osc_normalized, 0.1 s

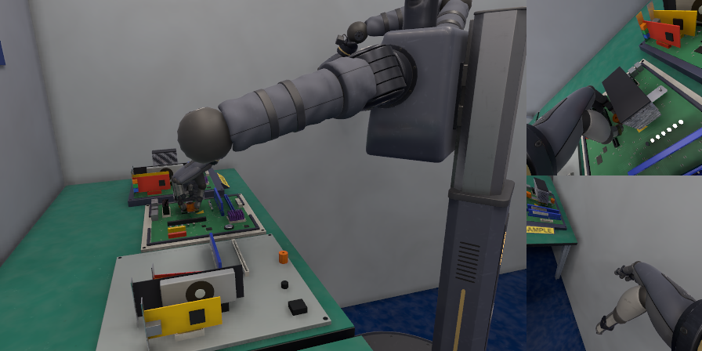R 461 -353 293, 0 0 -100, 100 0 0, 96, tips 15 -12 123, 21 106 124, 4 106 125, -13 107 122, -28 104 102. L 518 313 40, 0 0 -100, -68 -73 0, 10, tips 14 -29 124, 16 -65 126, 6 -44 69, -10 -41 62, -22 -40 56. Base. Camera -202 921 388, 59 -76 -29, -80 -60 -3

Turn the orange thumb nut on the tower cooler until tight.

[0.000, 0.000, 0.000, 0.000, 0.000, 0.000, -1.00, 0.000, 0.000, 0.000, 0.000, 0.000, 0.000, 0.000, 0.000, 0.000, 0.000, 0.000, 0.000, 0.000, 0.000, 0.000, 0.000, 0.000, 0.000, 0.000, 0.000, 0.000, 1.00, 0.001, -0.052, -0.014, 0.010, 0.051, -0.013, 0.000, 0.000, 0.000, 0.000, 0.000, 0.000, 0.000, 0.000, 0.000, 0.000, 0.000, 0.000]
